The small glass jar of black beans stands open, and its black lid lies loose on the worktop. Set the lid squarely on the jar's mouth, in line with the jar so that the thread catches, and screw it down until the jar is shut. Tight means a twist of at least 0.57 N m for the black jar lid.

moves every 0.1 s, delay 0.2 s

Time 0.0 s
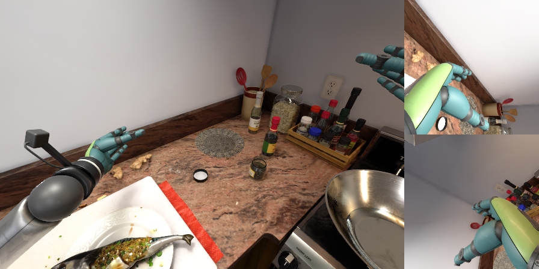C534 R575513332444482581582503557096t515488623i521606624m504606625r487607622l472604602e633584256 L453566353566492575568462437096t515512623i521394624m504394625r487393622l472396602e380607263

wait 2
Ri501500500r500489501l500498501
Ri502500500m501500500r500458494l502476507
Rm502500500r502436467l506446496
Rm502500500r503448447l507438468
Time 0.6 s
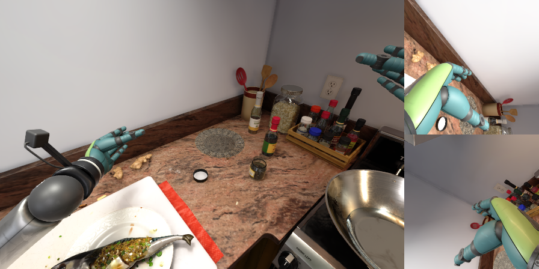C534 R575513332444482581582503557096t515488623i521606624m504606625r487605622l472604603e633584256 L453566353566492575568462437096t515512623i521394624m504394625r487393622l472396602e380607263

Ri501500500r502475456l504461454
Rl502488462
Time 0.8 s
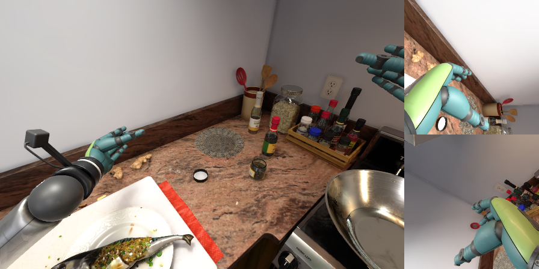C534 R575513332444482581582503557096t515488623i523605624m505606625r488564614l474578609e633584256 L453566353566492575568462437096t515512623i521394624m504394625r487393622l472396602e380607263

hold
Rr500501495l501501494
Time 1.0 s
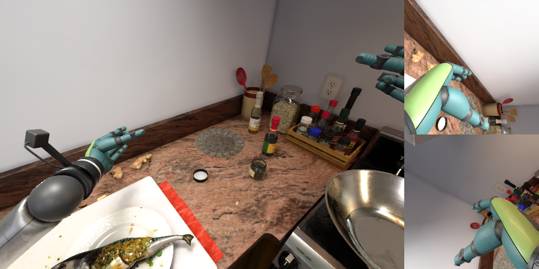C534 R575513332444482581582503557096t515488623i523605624m506606625r490539575l478538577e633584256 L453566353566492575568462437096t515512623i521394624m504394625r487393622l472396602e380607263

hold
Rl500500499 Li501500500r500511501l500502501
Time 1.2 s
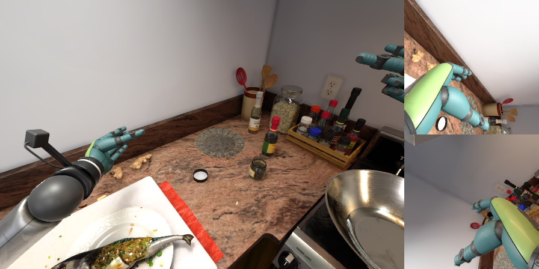C534 R575513332444482581582503557096t515488623i524605624m506606625r490539571l479539562e633584256 L453566353566492575568462437096t515512623i521394624m504394625r487393622l472396602e380607263

Li502500500m501500500r500542494l502524507
Lm502500500r502564467l506554496
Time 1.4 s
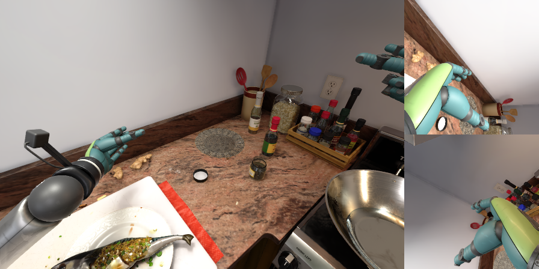C534 R575513332444482581582503557096t515488623i524605624m506606625r490540567l479539560e633584256 L453566353566492575568462437096t515512623i521394624m504394625r487393622l472396602e380607263

Lr503552448l507562468
Li501500500r502525456l504539454
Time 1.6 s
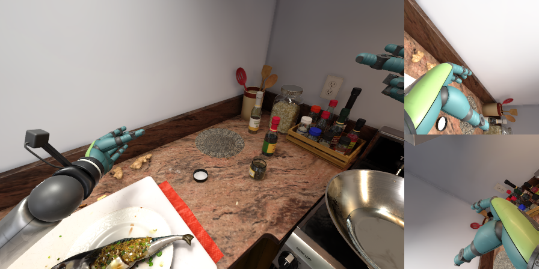C534 R575513332444482581582503557096t515488623i524605624m506606625r490540567l479539560e633584256 L453566353566492575568462437096t515512623i522395624m504394625r487409622l472402605e380607263

Ll502512462
Lr500500495
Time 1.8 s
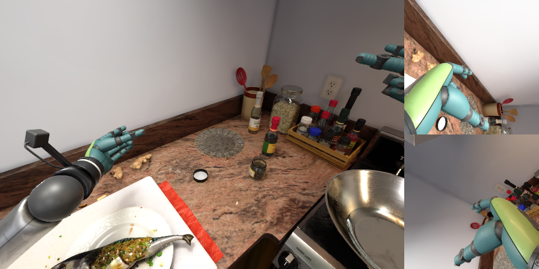C534 R575513332444482581582503557096t515488623i524605624m506606625r490540567l479539560e633584256 L453566353566492575568462437096t515512623i523394624m506394625r489457592l477449599e380607263

Li500502501r500499495l501499494
L501502501500501501500t500499500i500503501
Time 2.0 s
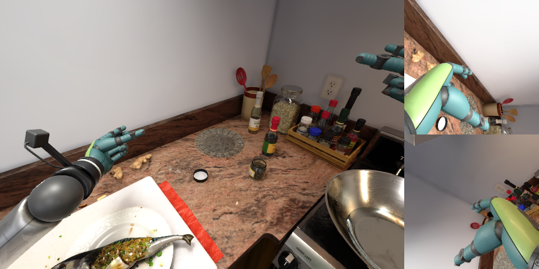C534 R575513332444482581582503557096t515488623i524605624m506606625r490540567l479539560e633584256 L453566353566492575568462437096t515512623i524395624m506394625r490461571l478462565e380607263

L502505503501503501500t500489503i500508502m500506501r500500496l500500498e503506496
L504510507502505502500t500498501i500503501m500503500r500500499l500501500e506511492
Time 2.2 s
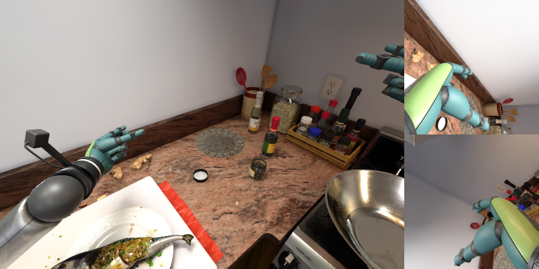C534 R575513332444482581582503557096t515488623i524605624m506606625r490540567l479539560e633584256 L453566353566492575568462437096t515512623i524395624m506394625r490460570l479461561e380607263

L505514511503507504500t500491502i500502500m500503500r500500499e507513490
L508519515504511506500t500482502i500507501m500507500r500500497l500500498e506512489
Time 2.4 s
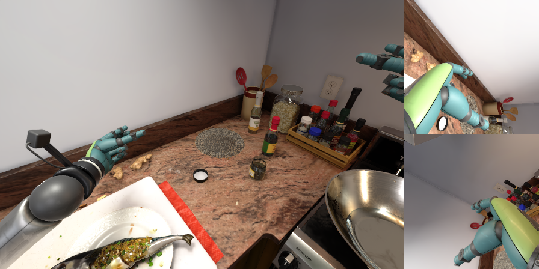C534 R575513332444482581582503557096t515488623i524605624m506606625r490540567l479539560e633584256 L453567354567492574567463435096t515510624i524399626m506395626r490460567l479461559e380607262

L510524518505514507500t500497501i500500499m500502500r500500499l500499500e500504491
L511527521505515507500t500507499i500496499m501500500r500500501l500500501e493493497
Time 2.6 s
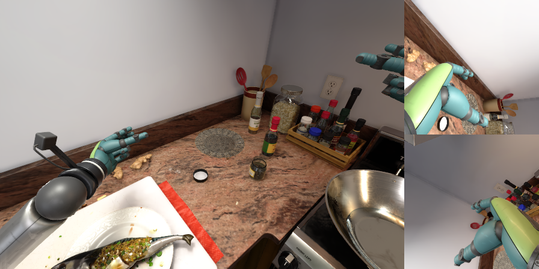C534 R575513332444482581582503557096t515488623i524605624m506606625r490540567l479539560e633584256 L455570356571492570564467431093t515507625i524400626m506398626r490460566l479461559e382610260

L512529522505516508500i500494499e489485505
L513529522506516508500e488480511
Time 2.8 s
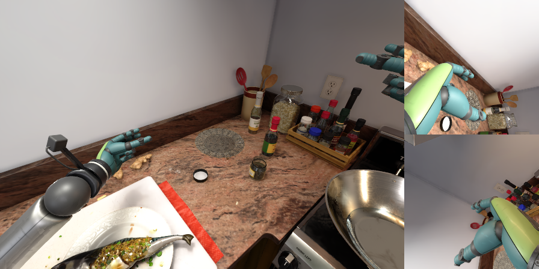C534 R575513332444482581582503557096t515488623i524605624m506606625r490540567l479539560e633584256 L457575360578494562558472424077t515496627i524405627m506402626r490460565l478461558e382612258

L513530522506516508500
L513529522505516509500
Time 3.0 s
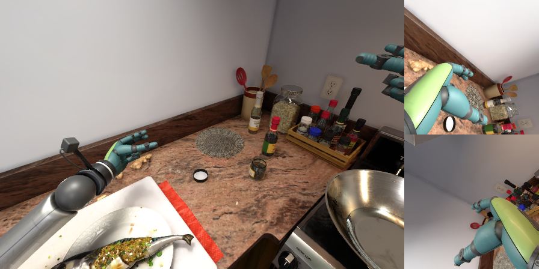C534 R575513332444482581582503557096t515488623i524605624m506606625r490540567l479539560e633584256 L460581364585496552550478416091t515505625i524399625m507400626r490460566l478461560e380609259

L513527521504515510500
L513524518503512511500
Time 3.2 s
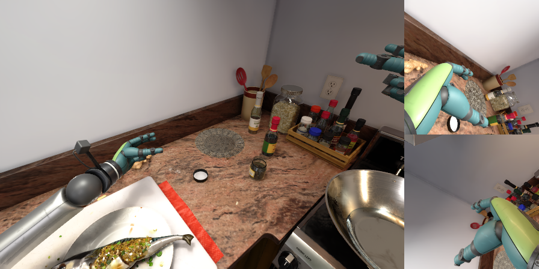C534 R575513332444482581582503557096t515488623i524605624m506606625r490540567l479539560e633584256 L463588368591499541540485410094t515507624i524398625m507399626r490460567l478461560e378604262

L514521515502509512500
L516518511499505514500
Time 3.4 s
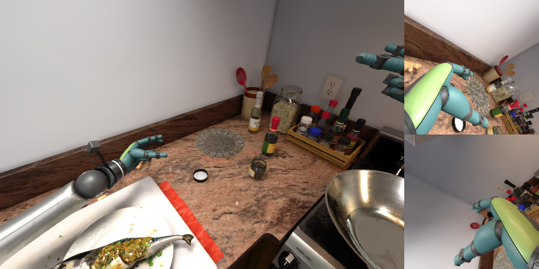C534 R575513332445482581582503557096t515488623i524605624m506606625r490540567l479539560e633584256 L467594373595504530530491405094t515508624i524399625m507399626r490460567l478461560e376597269

L518515507497501516500
L519511503497499517500
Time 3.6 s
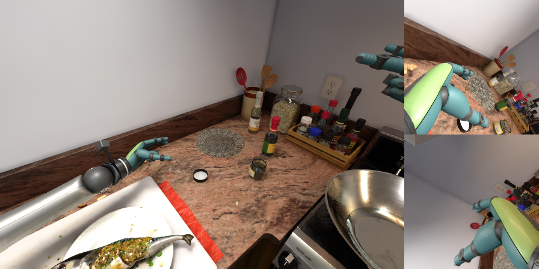C534 R575513332445482581582503557096t515488623i524605624m506606625r490540567l479539560e633584256 L470599376596512523524495403094t515508624i524399625m507399626r490460567l478461560e376591275

L521509501496498518500
L522509500495496519500e513493522
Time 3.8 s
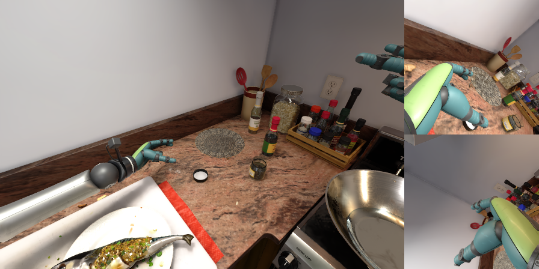C534 R575513332444482581582503557096t515488623i524605624m506606625r490540567l479539560e633584256 L474603377595524522523496403094t515508624i524399625m507399626r490460567l478461560e377588280

L523509500495496519500
L521509501496496518500
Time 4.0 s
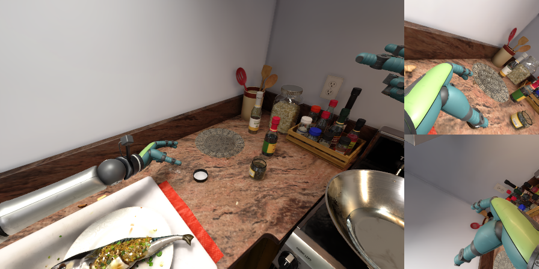C534 R575513332444482581582503557096t515488623i524605624m506606625r490540567l479539560e633584256 L478606378590537522525496403094t515508624i524399625m507399626r490460567l478461560e379586284

L521509501496496518500
L522509501496496519500
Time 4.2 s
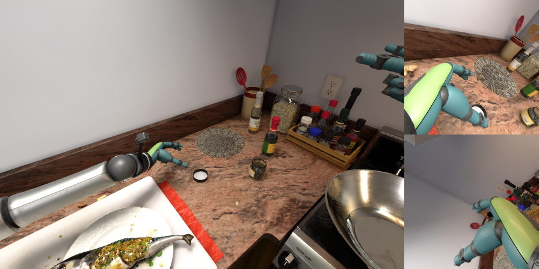C534 R575513332445482581582503557096t515488623i524605624m506606625r490540567l479539560e633584256 L483608378583550523529497404094t515508624i524399625m507399626r490460567l478461560e383585289

L523509501495496519500
L522511501495496518500
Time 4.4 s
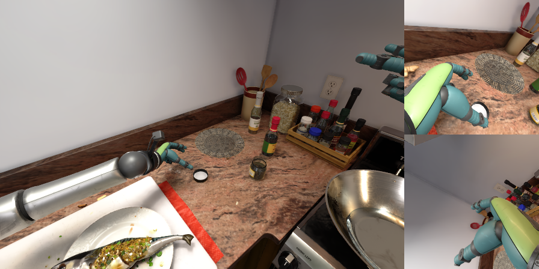C534 R575513332444482581582503557096t515488623i524605624m506606625r490540567l479539560e633584256 L487611378575561524532498405094t515508624i524399625m507399626r490460567l478461560e388585295

L519513501496497517500e532495524
L516514501496497516500e529495520
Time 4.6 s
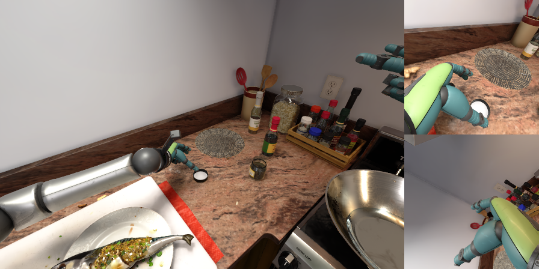C534 R575513332445482581582503557096t515488623i524605624m506606625r490540567l479539560e633584256 L491613378565572524535499406094t515508624i524399625m507399626r490460567l478461560e394585300

L512513501497497513500e525497515
L508511500498498509500
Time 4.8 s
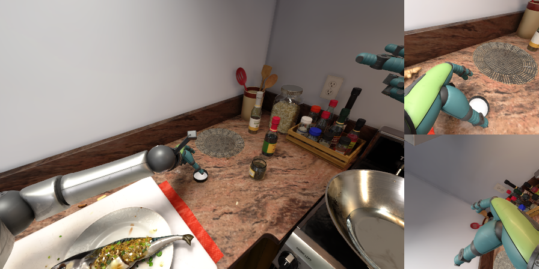C534 R575513332445482581582503557096t515488623i524605624m506606625r490540567l479539560e633584256 L495617378555581522537501407094t515508624i524399625m507399626r490460567l478461560e401584306

L504509500498499506500
L502506500499499504500
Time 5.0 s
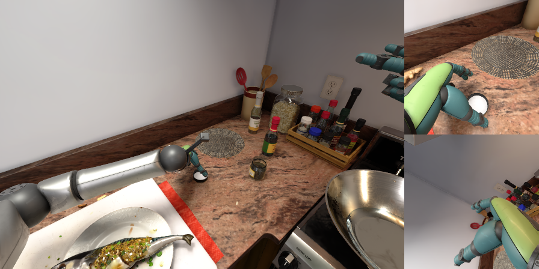C534 R575513332445482581582503557096t515488623i524605624m506606625r490540567l479539560e633584256 L498620378545586522539502408094t515508624i524399625m507399626r490460567l478461560e407583309

hold
hold
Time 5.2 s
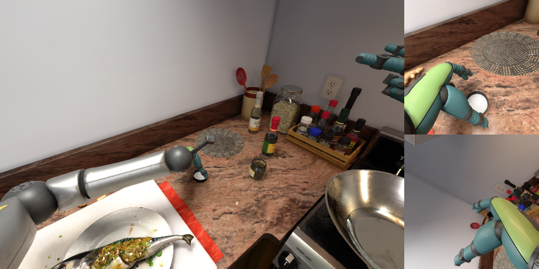C534 R575513332444482581582503557096t515488623i524605624m506606625r490540567l479539560e633584256 L499622378541589521539503408094t515508624i524399625m507399626r490460567l478461560e410584311

L500501500
L500507499t500495500i500505500m499504500
